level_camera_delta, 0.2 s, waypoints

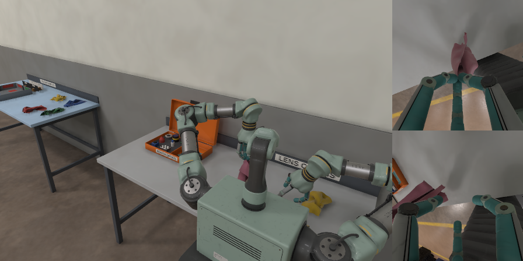R 390 712 879, -26 88 39, -8 38 -92, 65, tips 0 -40 147, 36 20 147, -35 20 147. L 233 629 1032, 0 100 0, 86 0 -52, 0, tips 0 10 144, 6 -5 143, -5 -3 142. Base. Camera 966, 0 43 90, 100 -1 0

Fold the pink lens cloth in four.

R508505502511498506499t500499500i500500500m500500500 L513498502500522500500t500489494i488508491m512507492 B500500500
